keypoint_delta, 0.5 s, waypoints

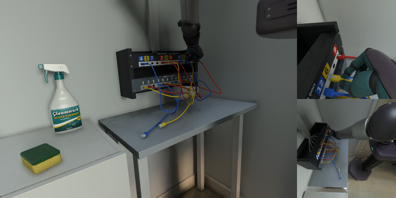R 225 -15 919, -31 71 63, 89 -1 45, 0, tips 15 39 124, 17 55 126, 7 43 70, -10 40 62, -21 40 56. Base. Camera 1031, -2 20 98, 100 8 0

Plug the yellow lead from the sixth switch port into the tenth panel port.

R484495517499501500499501500t503528487i505471485m500500494r500501495l500501497 B500500500
